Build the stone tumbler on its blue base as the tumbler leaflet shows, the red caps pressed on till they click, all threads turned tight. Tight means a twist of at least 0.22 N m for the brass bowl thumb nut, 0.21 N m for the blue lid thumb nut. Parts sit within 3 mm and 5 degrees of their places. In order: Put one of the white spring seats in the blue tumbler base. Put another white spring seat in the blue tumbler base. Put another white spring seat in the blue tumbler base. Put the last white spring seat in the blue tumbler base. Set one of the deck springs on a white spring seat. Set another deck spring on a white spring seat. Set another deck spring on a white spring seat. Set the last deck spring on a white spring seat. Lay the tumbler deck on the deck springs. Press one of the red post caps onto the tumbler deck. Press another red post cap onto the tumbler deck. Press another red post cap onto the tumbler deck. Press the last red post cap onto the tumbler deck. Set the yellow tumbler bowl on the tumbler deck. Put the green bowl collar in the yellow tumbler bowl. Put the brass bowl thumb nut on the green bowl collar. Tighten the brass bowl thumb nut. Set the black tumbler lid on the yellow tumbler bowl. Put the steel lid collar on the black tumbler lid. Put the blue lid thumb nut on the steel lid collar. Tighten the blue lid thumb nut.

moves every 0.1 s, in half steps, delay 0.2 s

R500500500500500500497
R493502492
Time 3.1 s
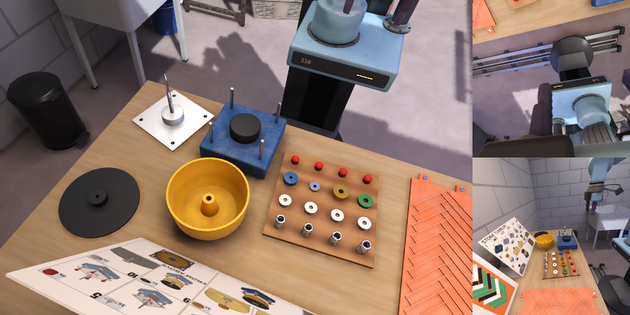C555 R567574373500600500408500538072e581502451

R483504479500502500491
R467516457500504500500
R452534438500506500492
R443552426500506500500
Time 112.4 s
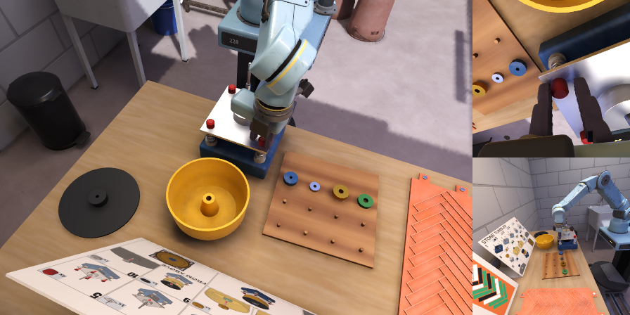C555 R518627349499600500418499557024e527537420

R462470491498506499497
R429484483497508498500
R409498478498510496496
R393512475498512496500
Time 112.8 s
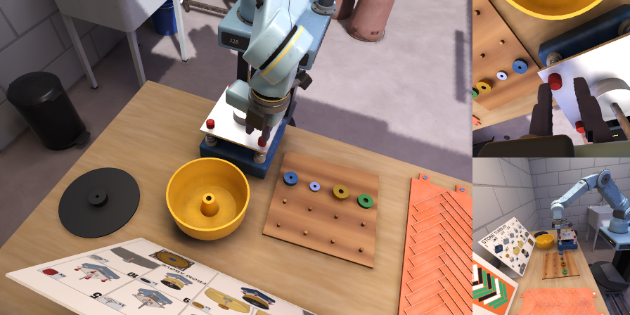C555 R514620347500600499419500559023e525535421

R391522474496512495500
R393532475496512495500
R404540477497512498500
R437540484497508498500
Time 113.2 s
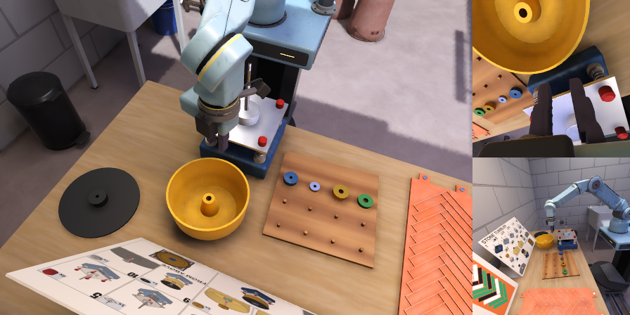C555 R492622342503600497424504565019e512543417

R463534492497506498500
R485520496
hold
hold
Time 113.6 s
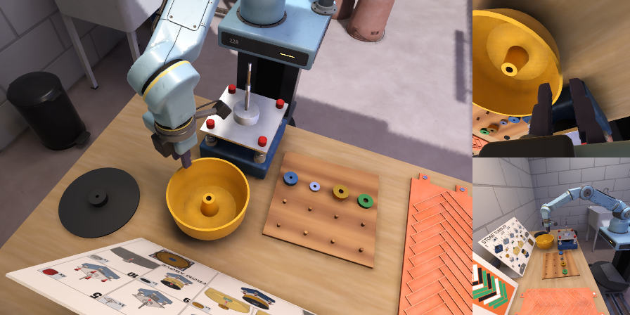C555 R477630338505600495429507570019e502553413

hold
R500516500
R502534501
R502544501
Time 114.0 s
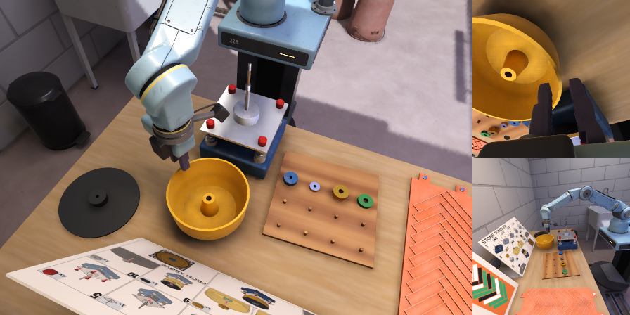C555 R477631338505600495429507570019e502553413

R499542502500500500493
R498536503
R496524505
R496510505
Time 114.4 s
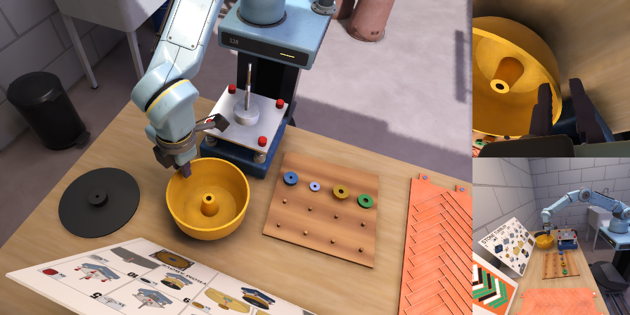C555 R477639338505600495429507570019e502557411

hold
hold
R500500500500500500488
hold
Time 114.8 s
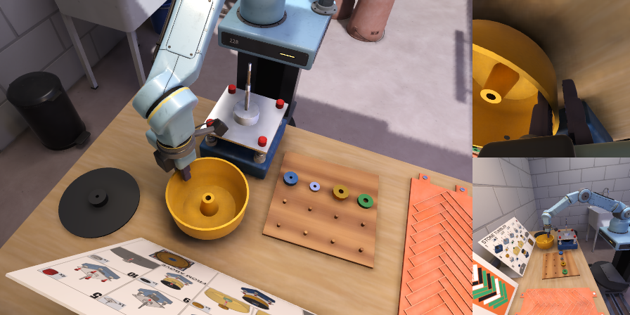C555 R476643339505600495429507570012e501558411

hold
hold
hold
hold
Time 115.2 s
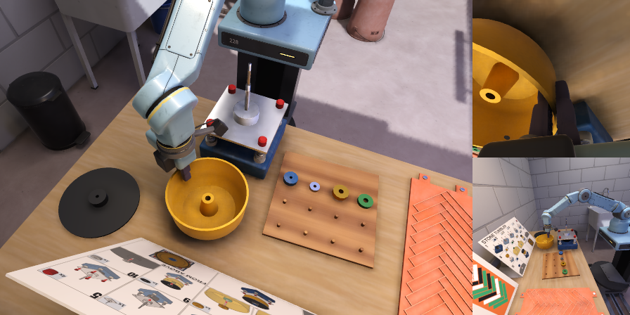C555 R476642339505600495429507570005e501558411

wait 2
R500478500
R500452500502498501500
R503420502500496500500
R504400505498494499500
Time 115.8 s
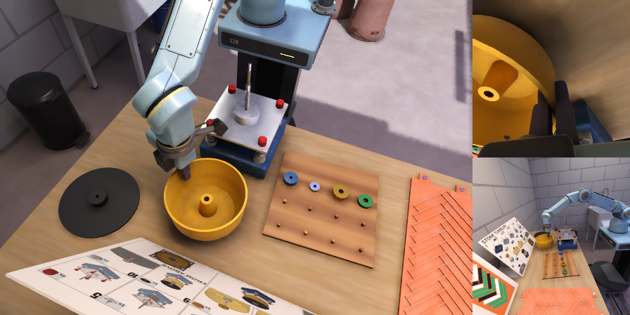C555 R476641339505600495429507570004e501557411

R503384510498494499500
R506384515498494499500
R511386521500494500500
R515384529500494500500
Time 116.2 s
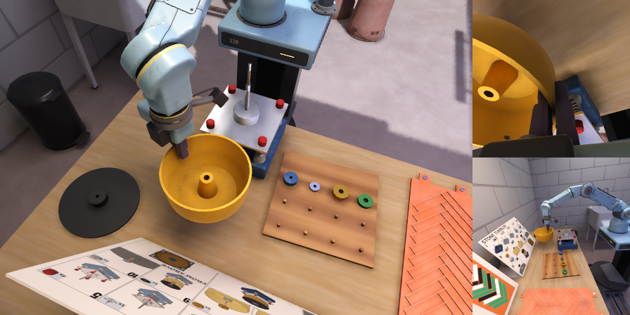C555 R477621340505600496426507567004e503548416

R519392537498494499500
R520398546498494499500
R528404559500494497500
R533416571501494498500
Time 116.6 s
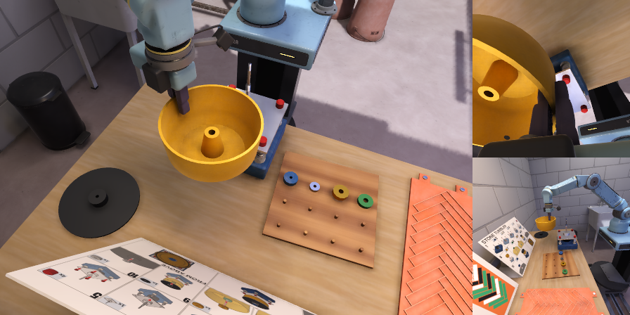C555 R479596346505600495423507564004e506535425

R538432585500494500500
R542452593498494499500
R542478590500494497500
R538502582501494498500
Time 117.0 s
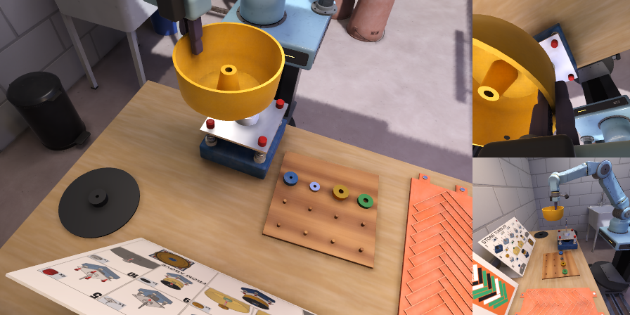C555 R486578361505600496420507560004e511519440

R527520556
R516526532
R506518512
R502504504498498499500
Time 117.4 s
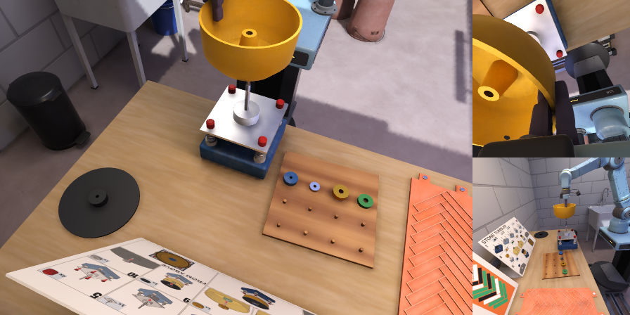C555 R493577378506600496418507557004e516509456

hold
R500498500498500499500
hold
R500510500
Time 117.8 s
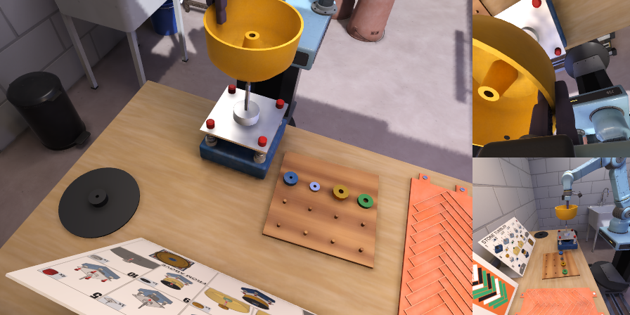C555 R494580380506600496418507556004e517508458

R500520500
R500534500
R502544501
R502544501
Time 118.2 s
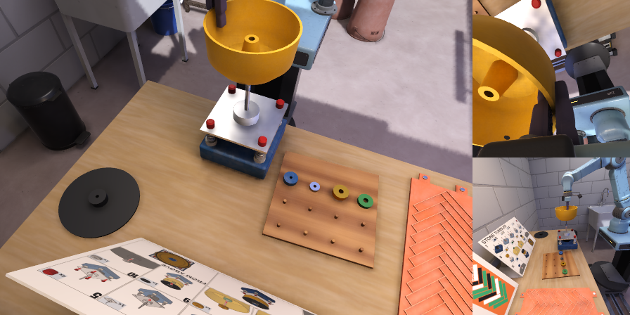C555 R494582380506600496418507557004e516509457

R500540500
R500522500
R500506500
hold
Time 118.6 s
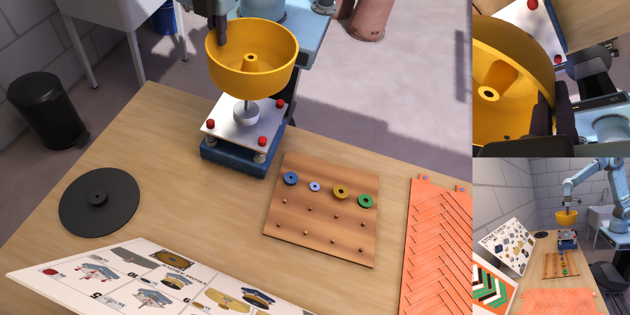C555 R494592380506600496418507557004e516510454

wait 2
R500500500
R500504500
R500508500
R500508500498500499500
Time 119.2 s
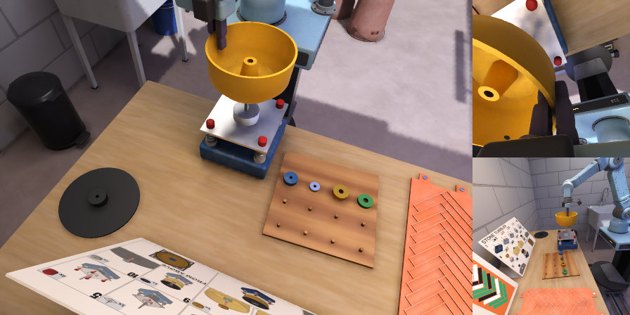C555 R494593380506600496418507557004e516510454

R500506500
hold
R500500500
hold
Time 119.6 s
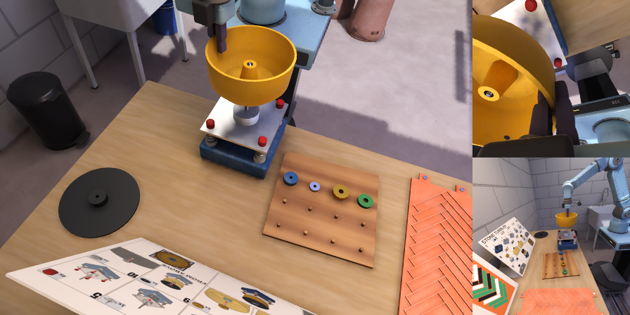C555 R494595380506600495418508557004e515510453

hold
R500524500
R500548500
R500562500
R500562500
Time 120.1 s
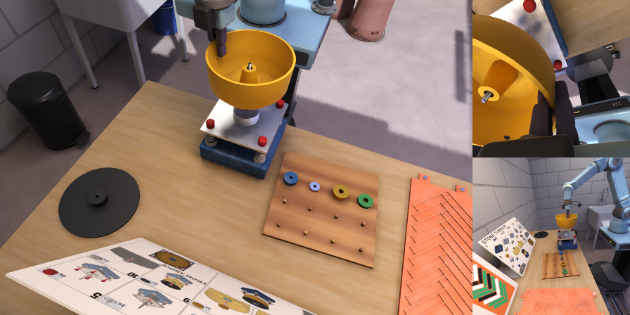C555 R494598380506600495418508557004e515511453

R500548500
R500528500500500500513
R502510501
R500502500
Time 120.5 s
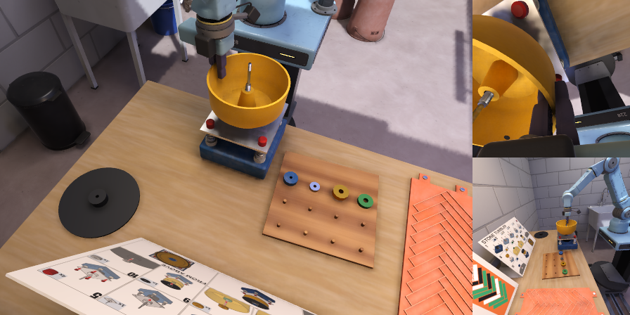C555 R494610380506600495418508557005e514514447

hold
R500500500
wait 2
R501482498
R504462498
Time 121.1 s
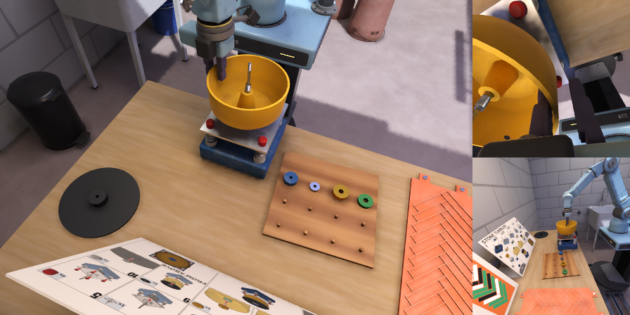C555 R494611380506600495418508557019e514515447

R505438496
R506424495499500502503
R516422489
R530428480498500503504
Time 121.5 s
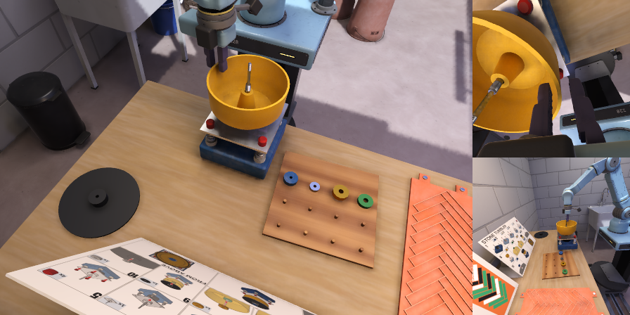C555 R495603380506600495418508557019e515512450

R547448465
R563466455498500503503
R580486446498500503500
R590504438498500506503
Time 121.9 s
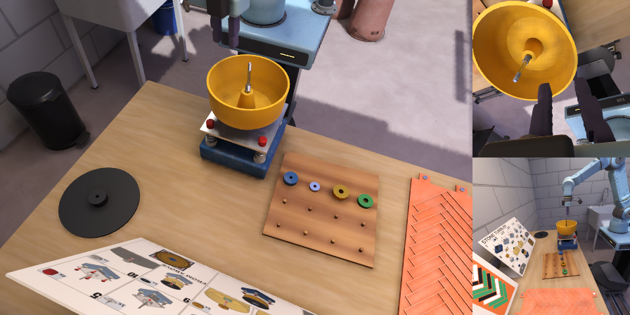C555 R501588375504600494418507557024e519510453

R596520435496500505500
R596532435496500505504
R593542438496500505500
R593550435496500505503
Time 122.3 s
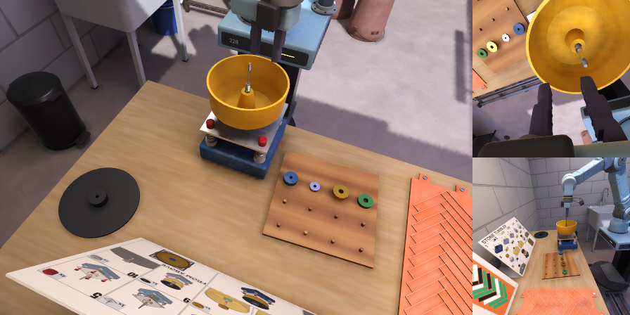C555 R520588363501600492418505557030e526514445

R588556439496500505500
R588560442496500505500
R584566444495500504500
R581572444495500504503
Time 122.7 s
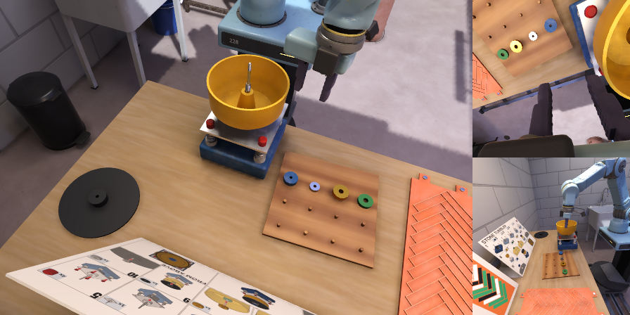C555 R541599349497599490418503556037e537524433

R576576447496500505500
R575582449496500505500
R571588451496500505500
R563594455496500505500
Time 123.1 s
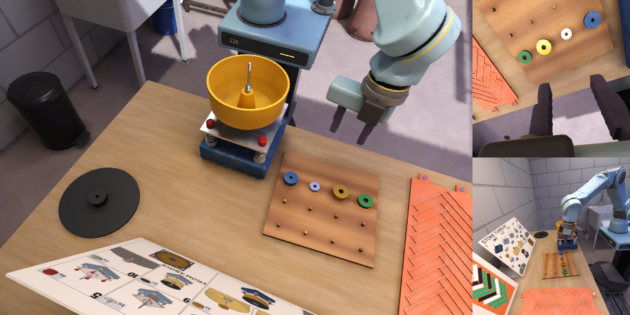C555 R559614338493599487418502557040e548539421

R549596462495500504500
R536594473495500504500
R521576483
R509554492499500502500
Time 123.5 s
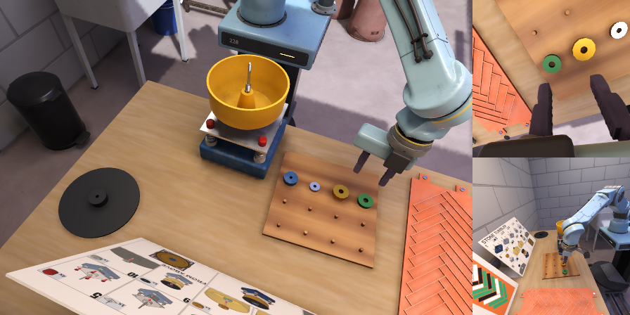C555 R573634328490598485417500556040e559560412

R500526497
hold
hold
hold
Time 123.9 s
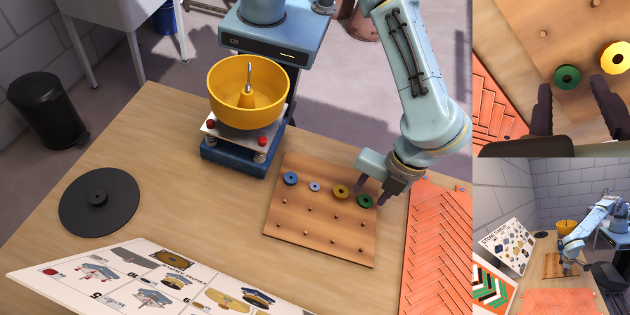C555 R576646326488598484418500557040e562569409

R500500500
R500506500
R500516500
R499522502500500500496
R498518503
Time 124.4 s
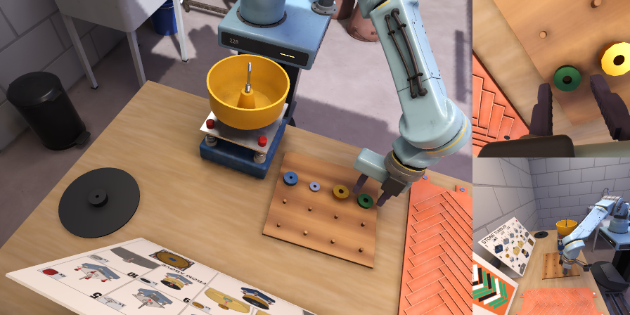C555 R576647326488598483418500557040e562569409

R496512502
hold
R499502502
R500500503500500500464
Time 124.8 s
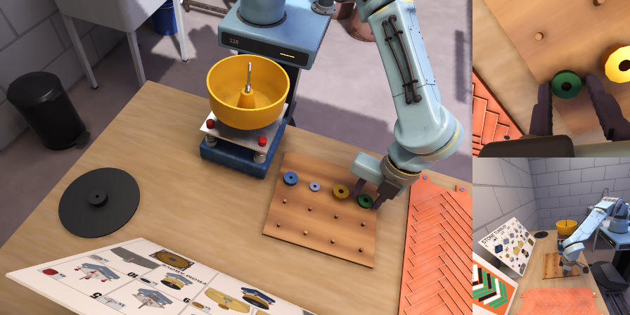C555 R575651326488598483418500557036e562571408

hold
hold
hold
hold
